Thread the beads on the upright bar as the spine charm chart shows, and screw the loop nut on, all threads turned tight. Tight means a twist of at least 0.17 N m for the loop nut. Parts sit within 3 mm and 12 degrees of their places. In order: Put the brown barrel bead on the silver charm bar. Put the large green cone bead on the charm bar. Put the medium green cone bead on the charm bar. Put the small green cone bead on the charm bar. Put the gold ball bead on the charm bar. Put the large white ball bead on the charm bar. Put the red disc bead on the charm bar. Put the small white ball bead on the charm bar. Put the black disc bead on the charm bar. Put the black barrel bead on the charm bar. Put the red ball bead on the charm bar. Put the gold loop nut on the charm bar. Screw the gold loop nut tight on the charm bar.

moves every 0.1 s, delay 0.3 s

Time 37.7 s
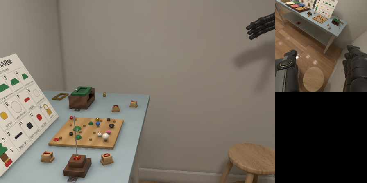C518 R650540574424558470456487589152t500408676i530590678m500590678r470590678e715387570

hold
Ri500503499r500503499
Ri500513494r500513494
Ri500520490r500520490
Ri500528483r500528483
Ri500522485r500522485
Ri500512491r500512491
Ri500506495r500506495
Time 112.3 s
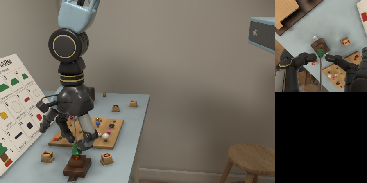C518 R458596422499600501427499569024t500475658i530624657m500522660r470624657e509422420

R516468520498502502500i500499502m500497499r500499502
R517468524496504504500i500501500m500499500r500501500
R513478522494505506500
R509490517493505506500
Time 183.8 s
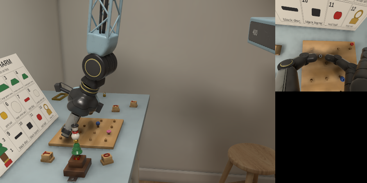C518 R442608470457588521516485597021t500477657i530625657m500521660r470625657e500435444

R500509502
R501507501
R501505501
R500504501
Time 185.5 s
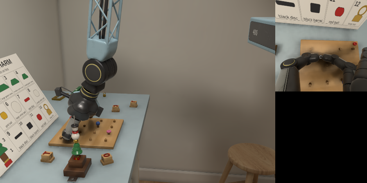C518 R442612471456588521517485597007t500483658i530625657m500513661r470625657e498439446

Rr500493506
Rr500495504
hold
R500500500i500500499m500498499r500496503
R500498500t500501500i500499500m500497499r500496503
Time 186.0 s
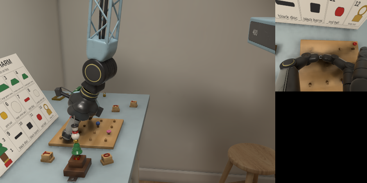C518 R442612471457588521517485597007t500482657i530620661m500513660r470619662e498439445

R500494500r500496503
R500489500r500497502
R501481499t500502500m500498499
R502473498500499501500i500505496
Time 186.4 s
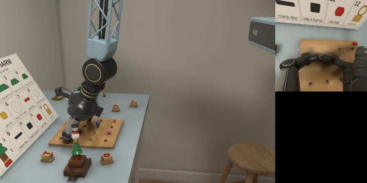C518 R442611471457588521516485597006t500482657i530613666m500512660r470614666e499438445

R505465493500497503500
R511461486500495506500t500502499m500497499r500499500
R516458478499493508500
R519458472498492509500
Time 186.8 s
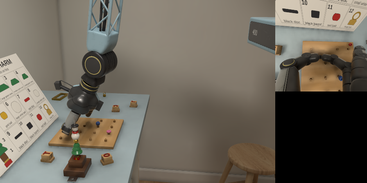C518 R443603470455587521516485598005t500483658i530611668m500511659r470611667e503429445

R519459468497492507500t500503499i500504497m500496499r500499501e525464509
R519460466496491504500t500503498i500503498m500496498r500497502e527464505
R518462463495491499500t500504498i500501499m500495498r500495503
R517465463495491495500i500499500m500494497r500493504
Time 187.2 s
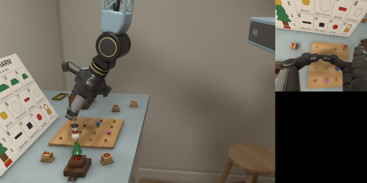C518 R449586460444582515508487599005t500483658i530612668m500511660r470610668e513414449

R515472463496492492500i500498502r500493504
R513482465497493491500i500494504r500494504
R510493469498495491500i500492505r500495503
R507504479i500494503r500496502
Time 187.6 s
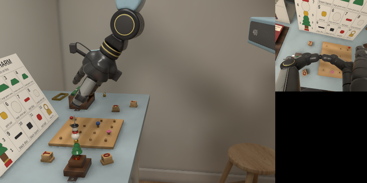C518 R456571446445583504496493600005t500483658i530612667m500511660r470604671e524400447

R503508488499499497500
R502506494t500503499i500498501m500496498r500501500
R500502498i500499500r500506497
R501500499500499500500i500502498r500508496
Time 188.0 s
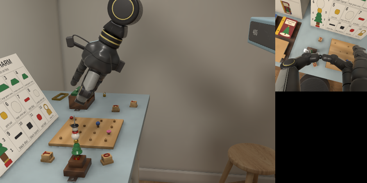C518 R461569435453588499490495599005t500483658i530604672m500511660r470598675e526398442

Ri500505497r500508495
Ri500506497r500506496
hold
hold
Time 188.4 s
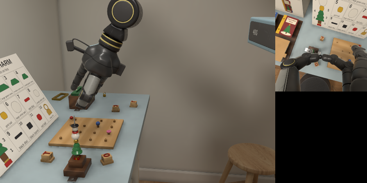C518 R461570434453588498489496599005t500483658i530604671m500511660r470604672e526398442

hold
Ri500501499r500502499
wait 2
R498500493
R496500484
R494500476
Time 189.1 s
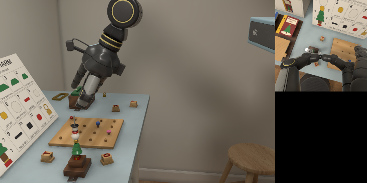C518 R461570434453588498489496599005t500483658i530610668m500511660r470610668e526398443

R494500474
R496503480
R497506488
R498506495
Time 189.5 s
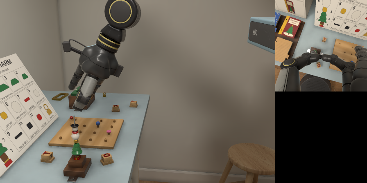C518 R459570428453588498489496599005t500483658i530610668m500511660r470611668e526398438

R499502498
R501500499
hold
hold
